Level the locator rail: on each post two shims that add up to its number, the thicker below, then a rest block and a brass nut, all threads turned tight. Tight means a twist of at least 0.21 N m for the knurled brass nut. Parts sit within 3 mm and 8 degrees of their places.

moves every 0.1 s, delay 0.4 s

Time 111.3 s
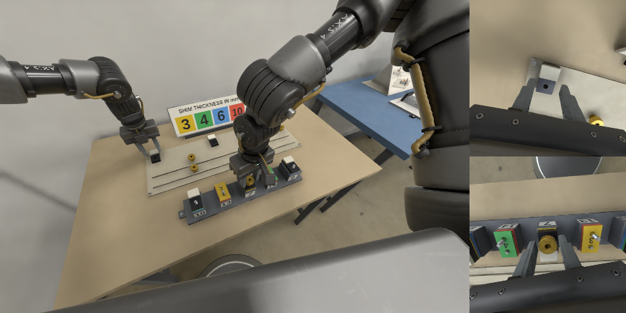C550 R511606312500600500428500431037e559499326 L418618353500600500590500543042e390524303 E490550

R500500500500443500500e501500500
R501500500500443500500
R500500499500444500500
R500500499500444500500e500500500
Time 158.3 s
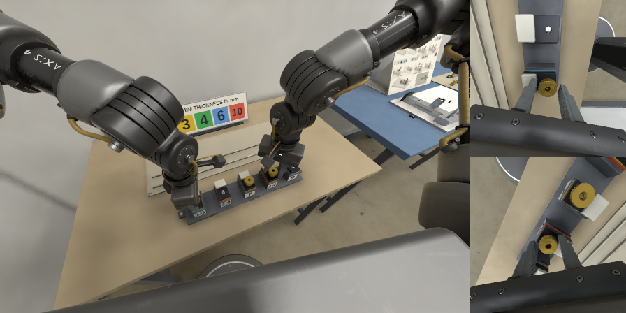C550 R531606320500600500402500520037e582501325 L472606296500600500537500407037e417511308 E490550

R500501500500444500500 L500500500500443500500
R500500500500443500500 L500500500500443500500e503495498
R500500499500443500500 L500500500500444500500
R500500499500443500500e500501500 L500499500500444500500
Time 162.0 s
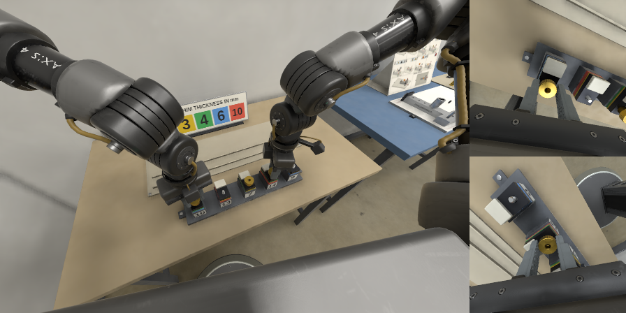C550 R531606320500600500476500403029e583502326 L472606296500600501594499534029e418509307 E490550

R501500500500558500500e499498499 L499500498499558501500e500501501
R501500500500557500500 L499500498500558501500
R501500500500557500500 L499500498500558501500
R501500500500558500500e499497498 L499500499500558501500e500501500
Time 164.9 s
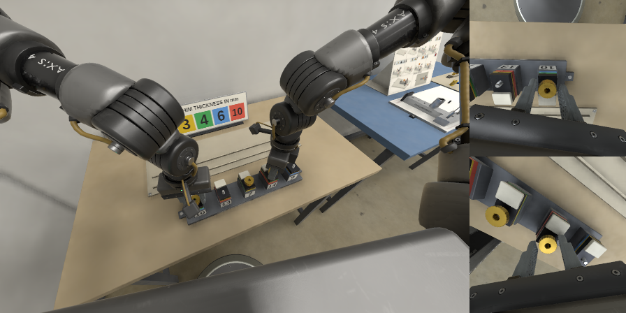C550 R531606320500600500518500598037e581499324 L472606296500600500407500462037e418512309 E490550

R500499500501444500500 L500500500500444500500
R500499500501443500500e501501501 L500500500500443499500e500497499
R500500500500443500500 L500500500500443500500
R500500500500443500500e499501500 L500499499500443500500
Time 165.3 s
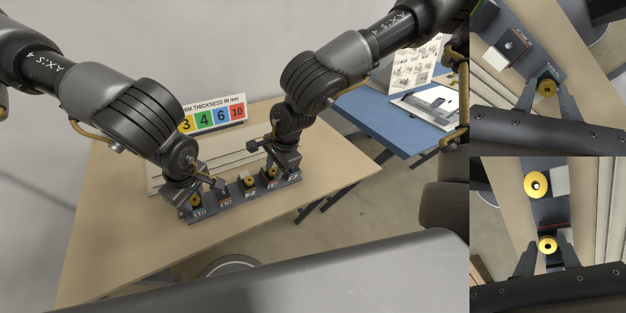C550 R531606320500600500440500580037e581499325 L472606296500600500466500406037e418511308 E490550

R500500500500443500500 L500500500500443500500
R500500499500443500500 L500500500501444500500
R500500500500444500500e500501501 L500500500500444500500
R500500500500443500500 L500499500500443500500
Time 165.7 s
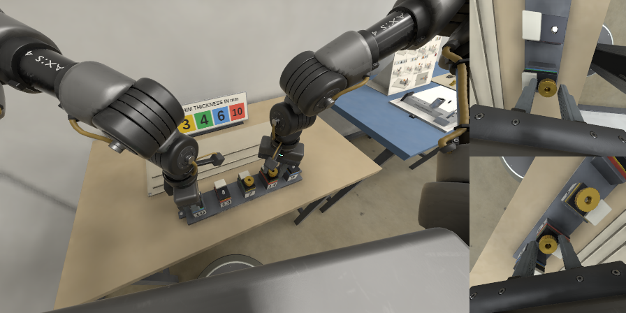C550 R531606320500600500400500509037e582500325 L472606296500600499547500412037e418510308 E490550

R500500500500443500500 L500500500500443500500e501495498
R500500500500443500500 L500500500500443500500
R500500500500444500500e501501500 L500500500500443500500
R500500500500444500500 L500500500500443500500
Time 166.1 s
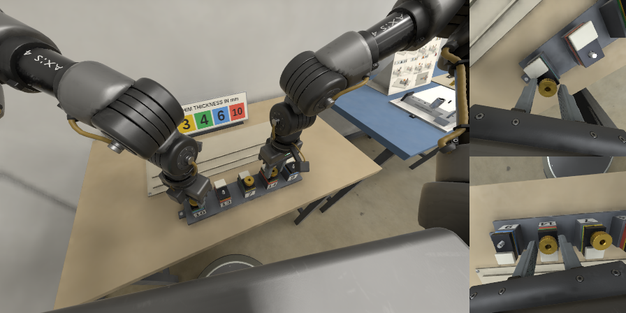C550 R531606320500600500427500432037e582501326 L472606296500600500597500475037e418510308 E490550

R500500500500443500500 L500500499500444500500
R500500499500443500500e501501501 L500500499500444500500e502496499
R500500500500443500500 L500500500500443500500
R500499500500444500500 L500499500500444500500
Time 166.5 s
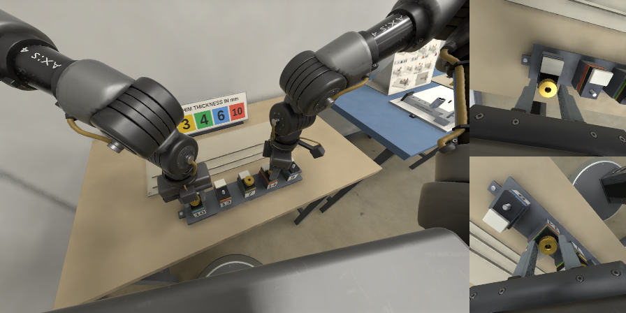C550 R531606320500600500501500400037e582502326 L472606296500600500583500556037e418508307 E490550

R500499500500443500500e501501500 L500500500500443500500
R500500500500443500500 L500500500500443500500
R500500500500445500500e500500500 L500500500500444500500e501496498
R500500499500463500500 L500499500500463500500
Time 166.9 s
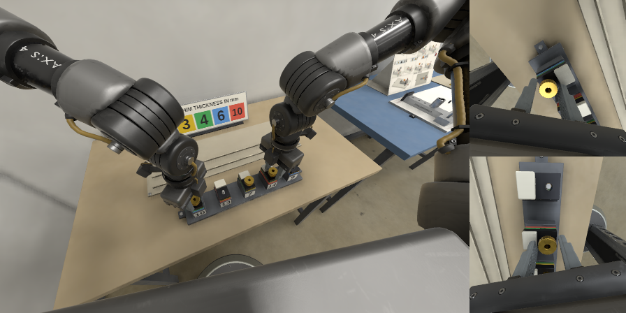C550 R531606320500600500575500434037e583503327 L472606296500600500515500599037e419508307 E490550

R500500499500484500500 L500500500500484500500
hold
R500500501500500500500
hold
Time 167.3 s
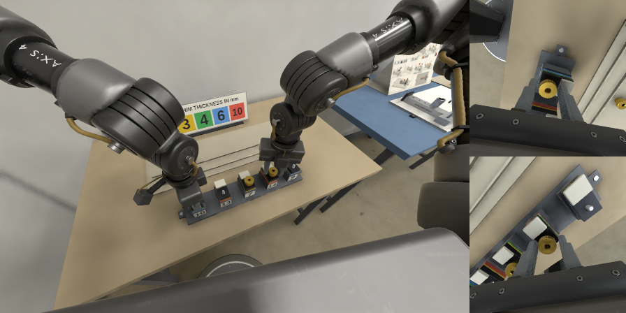C550 R531606320500600500600500497037e583503326 L472606296500600500448500586037e419507307 E490550

R500500500500500500463 L500499499500500500463
hold
L500500500
hold
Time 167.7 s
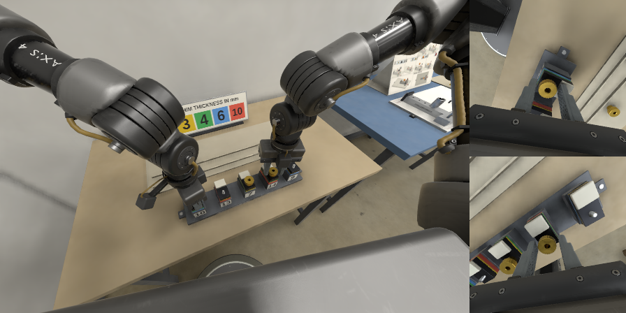C550 R531606320500600500600500504037e583503326 L472606296500600500443500582037e419507307 E490550

R501500499500502500500 L500500500500502500500
R501500499500519500500 L500500500500519500500
R501500500500541500500 L500500500500541500500
R501500500500554500500e498497499 L500500499500553500500
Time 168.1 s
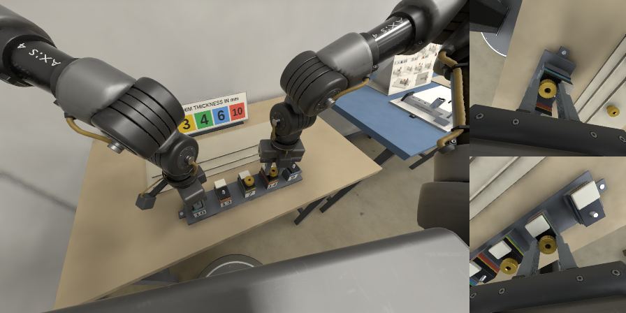C550 R531606320500600500600500504029e583503327 L472606296500600500443500582029e419506307 E490550

R501500500500556500500 L501500499500556500500e500500500
R501500500500557500500 L501500499500557500500
R501500500500557500500 L501500499500557500500
R501500500500557500500e499497499 L501500499500557500500
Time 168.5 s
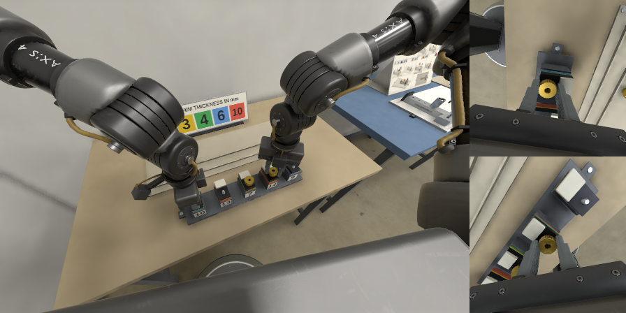C550 R531606320500600500590500456029e583503326 L472606296500600500488500599029e419508307 E490550

R501500500500557500500 L501500498500557500500
R501500500500558500500 L501500498500557500500e501500500
R501500500500557500500 L500500498500557500500
R501500500500557500500e498497498 L500500498500557501500
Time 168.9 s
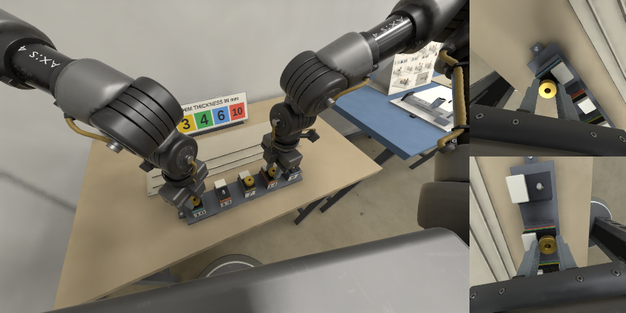C551 R531606320500600500528500404029e583502326 L472606296500600500565500576029e418508307 E490550

R501500500500556500500 L500500498500556501500
R501500499500544500500 L500500498499544500500
R501500499500530500500 L499500498499530500500
R501499499500521500500 L499500498500522501500
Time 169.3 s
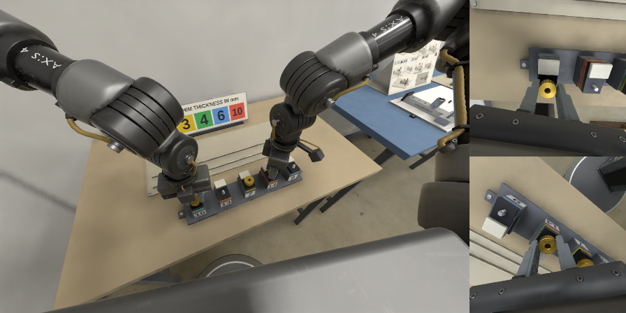C551 R531606320500600500447500415029e582501325 L472606296500600500600500502029e418509307 E490550

R501499499500519500500e499497499 L499500498500519501500e501498500
R501499499500519500500 L499500498500518500500
R501499499500520500500 L499500498500520500500
R501499499500531500500 L499500498500532501500
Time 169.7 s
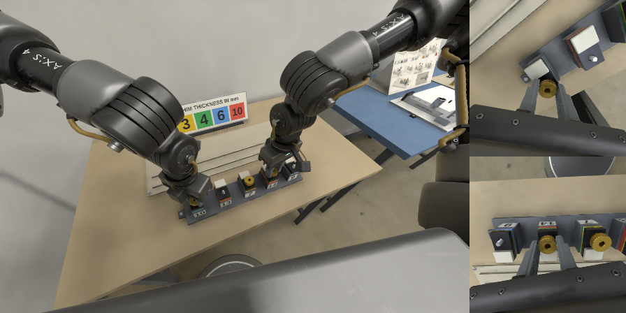C551 R531606320500600500413500451029e582501325 L472606296500600500588500453029e418510308 E490550

R501499499499546500500e499498499 L499500498500546501500e500500500
R501500499499554500500 L498500498500554501500
R501500499500556500500 L498500498500556501500
R501500499500557500500e499497498 L498500499500556501500e500501500
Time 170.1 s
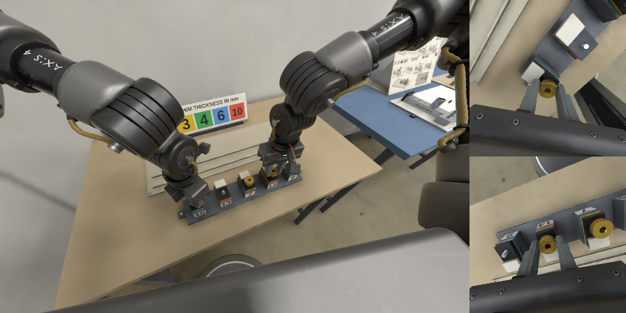C551 R531606320500600500401500484029e582501325 L472606296501600500567500425029e418510308 E490550

R501500499500557500500 L498500499500557501500
R501500499500557500500 L498500499500557501500
R501500499500557500500e499498499 L498500499500557501500
R501500499500557500500 L498500500501557501500
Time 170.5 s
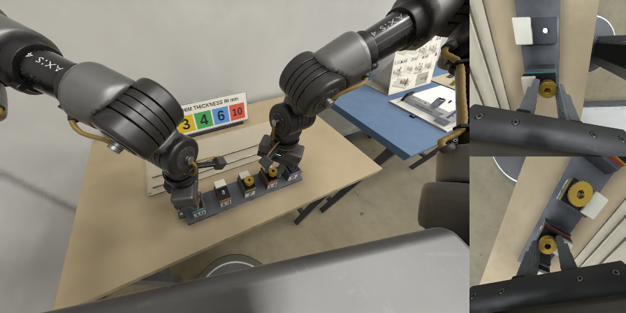C551 R531606320500600500421500561029e581500325 L472606296501600500492500400029e417511308 E490550

R500500499500556500500 L498500500501557501500e502499500
R500500500500557500500 L499500500501557501500
R500500500500555500500e499497498 L499500500500555501500
R500499500500538500500 L499500500500538500500
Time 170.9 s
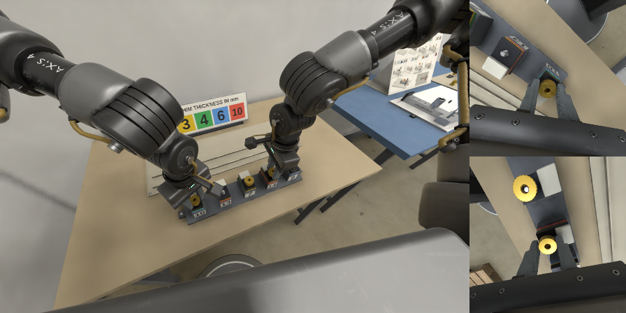C550 R531606320500600500492500600029e581499325 L472606296501600500421500439029e417513309 E490550

R501499500500516500500 L499500500500516500500
hold
hold
R500500500 L500500500500500500500
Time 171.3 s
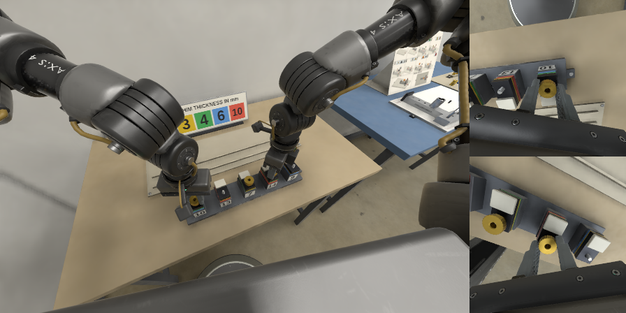C550 R531606320500600500557500582029e580499324 L472606296500600500400500504029e417513309 E490550

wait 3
R500500500500500500510 L500500500500500500510
R500500500500500500508 L500500500500500500508
hold
hold
R500500500500495500500 L500500500500494500500
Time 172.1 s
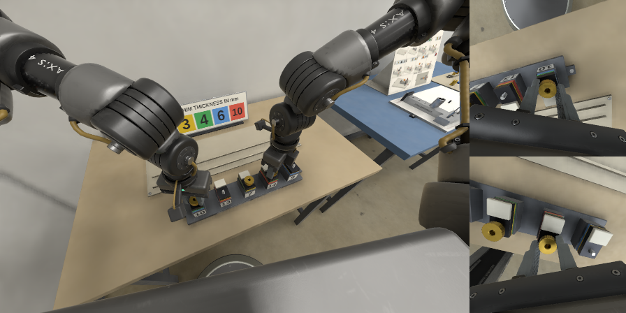C550 R531606320500600500563500578029e580499324 L472606296500600500401500512029e417513309 E490550

R500499499500475500500 L500500500500474500500
R500499499500454500500 L500500500500454500500
R500500500500445500500e501501500 L500500500500445500500
R500500500500443500500 L500500500500443500500e501496498
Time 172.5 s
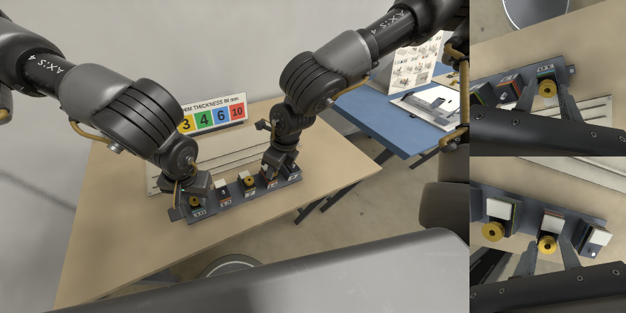C550 R531606320500600500561500580037e580499324 L472606296500600500400500509037e417513309 E490550

R500500500500443500500 L500499500500443500500
R500500500500443500500 L500499500500442500500
R500500500500443500500e499500501 L500500500500442500500
R500500500500443500500 L500500500500443500500
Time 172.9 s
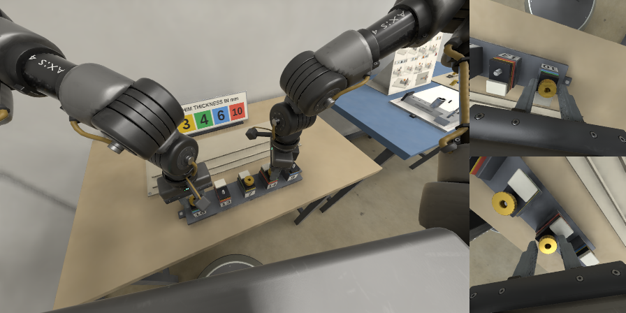C550 R531606320500600500492500600037e581499324 L472606296500600500420500439037e417512309 E490550

R500499500501443500500 L499500499500444500500e501496498
R500500500501443500500 L499500499500444500500
R500500500500443500500e500501500 L500500500500443500500
R500500500500444500500 L501500500500443500500
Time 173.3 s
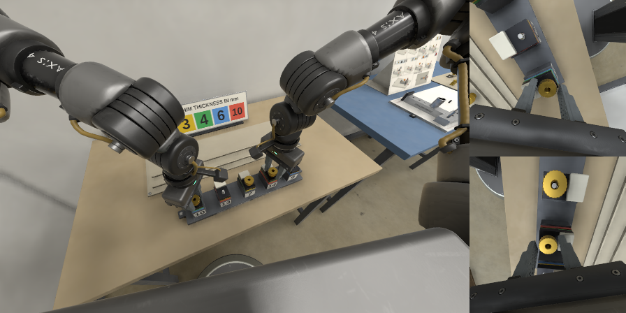C550 R531606320500600500427500568037e581500325 L472606296500600500482500402037e418512309 E490550

R500499500500443500500 L500500500500443500500
R500500500500443500500e500501501 L500500500501443500500e501496498
R500500500500443500500 L500500500501443500500
R500500499500443500500 L500499500500443500500
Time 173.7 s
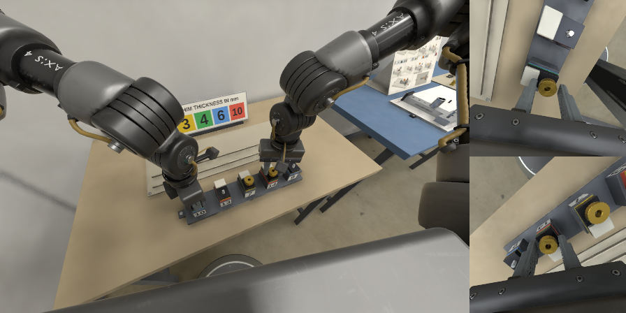C550 R531606320500600500400500492037e582500325 L472606296500600499561500421037e418511308 E490550

R500500499500443500500e501501501 L500499500500443500500e500497499
R500500500500444500500 L500500500500444500500
R500500500500443500500 L500500499500444500500
R500500500500443500500e501502501 L500500499500443500500e501497499
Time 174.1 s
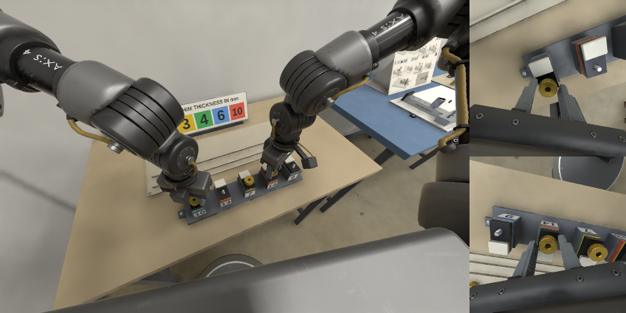C550 R531606320500600500448500415037e582502326 L472606296500600500600500502037e418510308 E490550

R500500500500443500500 L500500500500443500500
R500499500500443500500e501500500 L500500500500443500500
R500500500500443500500 L500500500500443500500
R500500500500444500500e501501501 L500500500500444500500e501496498
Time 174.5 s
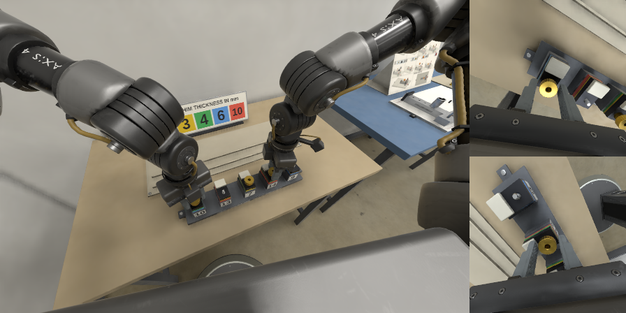C550 R531606320500600500528500404037e583502326 L472606296500600500566500575037e418509308 E490550

R500500500500444500500 L500500500500444500500
R500500500500449500500 L500500500500449500500
R500500500500468500500e500500500 L500500500500468499500
L500500500
